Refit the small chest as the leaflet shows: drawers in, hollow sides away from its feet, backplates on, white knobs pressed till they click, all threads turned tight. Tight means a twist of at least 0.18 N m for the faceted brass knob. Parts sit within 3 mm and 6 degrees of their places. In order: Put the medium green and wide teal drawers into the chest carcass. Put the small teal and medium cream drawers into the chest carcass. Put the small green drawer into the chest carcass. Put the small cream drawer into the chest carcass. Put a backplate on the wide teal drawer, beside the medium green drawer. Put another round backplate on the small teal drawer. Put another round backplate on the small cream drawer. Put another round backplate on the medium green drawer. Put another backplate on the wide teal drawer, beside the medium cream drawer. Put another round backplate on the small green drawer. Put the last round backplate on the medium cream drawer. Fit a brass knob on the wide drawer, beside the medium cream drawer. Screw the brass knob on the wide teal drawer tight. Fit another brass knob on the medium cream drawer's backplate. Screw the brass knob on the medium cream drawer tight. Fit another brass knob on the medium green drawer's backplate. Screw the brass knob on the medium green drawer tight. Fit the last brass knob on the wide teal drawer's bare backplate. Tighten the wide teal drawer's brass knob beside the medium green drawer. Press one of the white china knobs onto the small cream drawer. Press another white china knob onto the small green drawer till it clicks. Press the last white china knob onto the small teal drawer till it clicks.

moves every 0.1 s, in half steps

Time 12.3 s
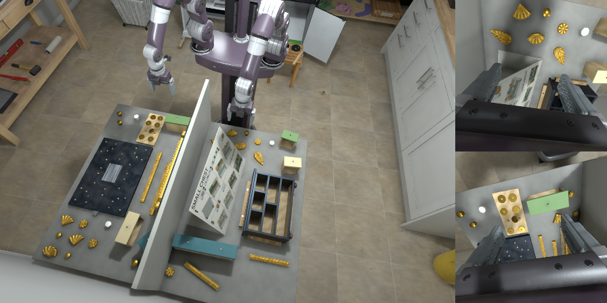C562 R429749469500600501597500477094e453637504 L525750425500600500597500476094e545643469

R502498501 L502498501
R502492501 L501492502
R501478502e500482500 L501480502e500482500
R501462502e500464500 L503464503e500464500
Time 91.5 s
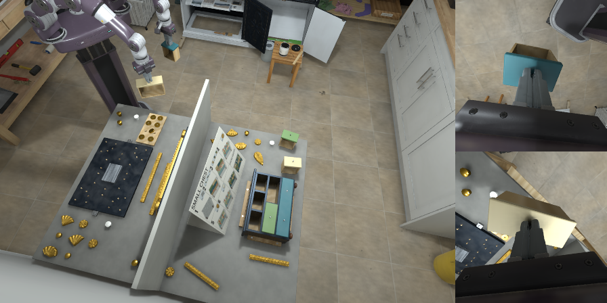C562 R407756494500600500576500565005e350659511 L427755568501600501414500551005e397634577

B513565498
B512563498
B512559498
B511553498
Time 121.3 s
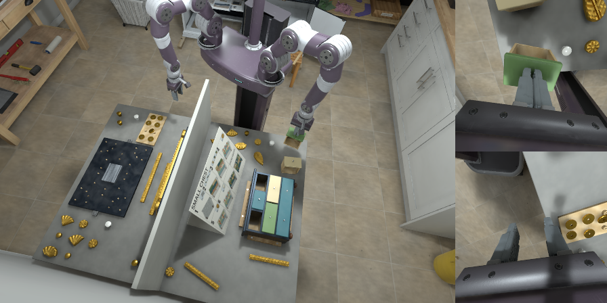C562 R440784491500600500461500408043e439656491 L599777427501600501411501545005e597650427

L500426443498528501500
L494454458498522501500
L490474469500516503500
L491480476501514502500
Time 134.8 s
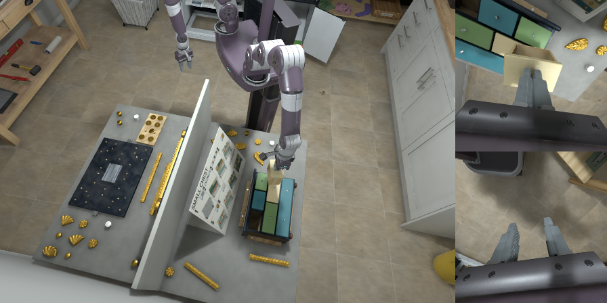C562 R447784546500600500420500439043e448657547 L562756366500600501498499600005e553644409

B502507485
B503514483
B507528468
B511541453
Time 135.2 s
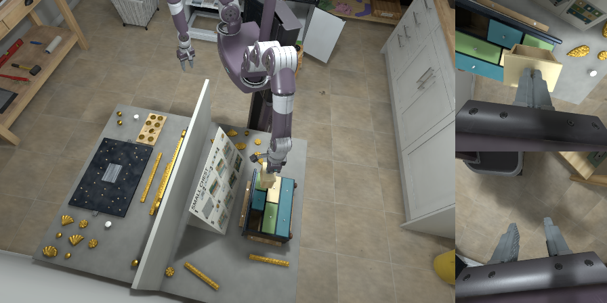C562 R450784548500600499417499445043e451657547 L553754361500600500505500600005e547644401

B514547446
B513545448
B510536458
B506521475
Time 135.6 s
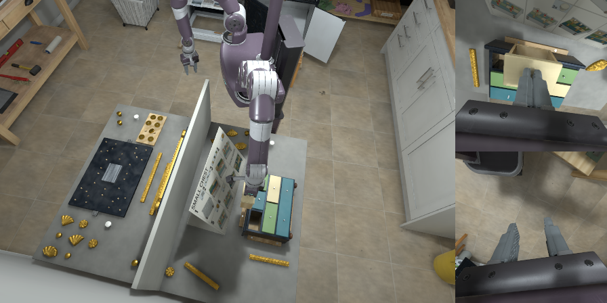C562 R456783537500600501410500457043e457657540 L531757337500600502519498598005e531644383

R501502520498500500500
R504502517
hold
hold
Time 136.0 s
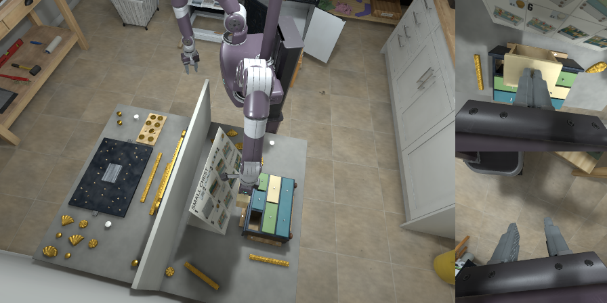C562 R456784541500600499409500459043e457657540 L528754339500600500521500598005e529644382

hold
hold
hold
hold
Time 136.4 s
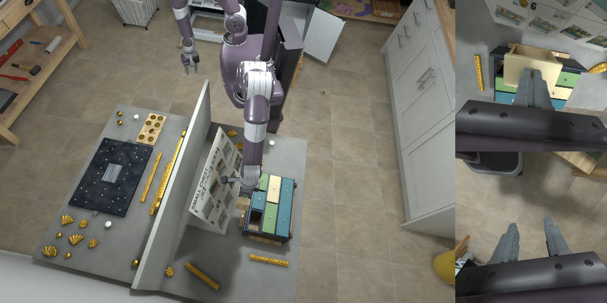C562 R456784538500600500409500459043e457657539 L528756337500600501521499598005e529644381

hold
hold
L510496483
L521496464
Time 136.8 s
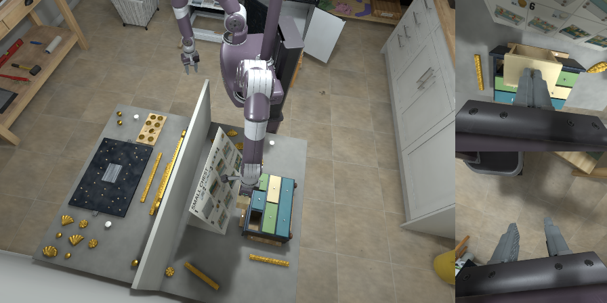C562 R456784539500600500409500459043e457657540 L529755337500600501521499598005e529645381

L529508447
L539522439
L546530440
L551532450
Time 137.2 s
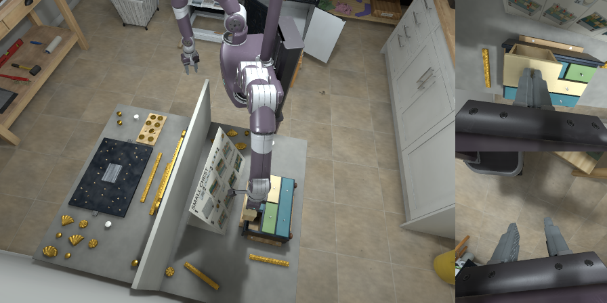C562 R456784539500600500409500459043e457657540 L536759324500600502521498598005e533654374

L542536469
L528534488498502500500
L514520498
hold
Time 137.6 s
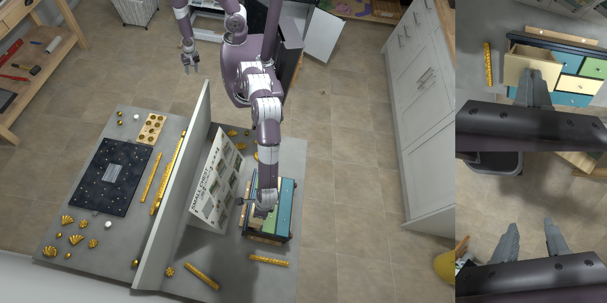C562 R456784539500600500409500459043e457657540 L543766320500600501521499598005e537662371

hold
hold
L506506497503500506500
L511514491509500511500
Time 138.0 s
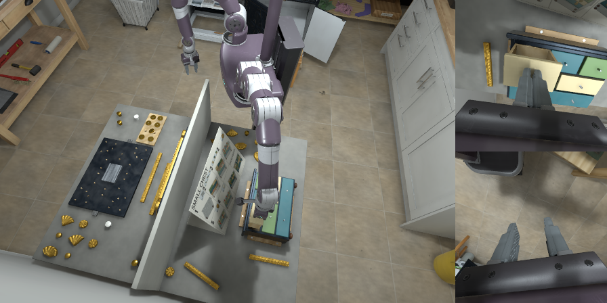C562 R456784539500600500409500459043e457657540 L543767320498600502521499598005e538663370

L513518492510500513500
L513514494509500511500
L509512495
L506508497
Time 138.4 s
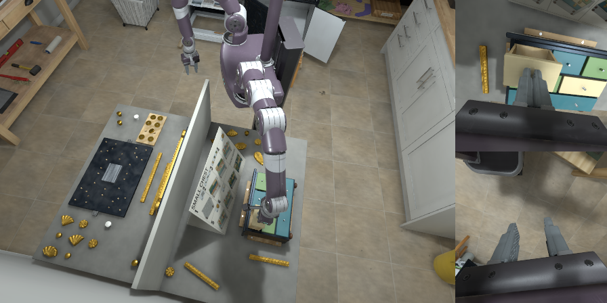C562 R456784539500600500409500459043e457657540 L545770318491599508522494597005e541671368

L500510502495500495500
L495512507491500491500
L488514513490500487500
L488512513490500487500
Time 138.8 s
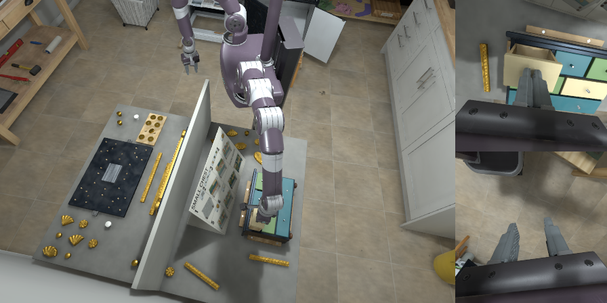C562 R456784539500600500409500459043e457657540 L544774318497600503521498598005e539670368

L491504509493500491500
hold
hold
L502498502
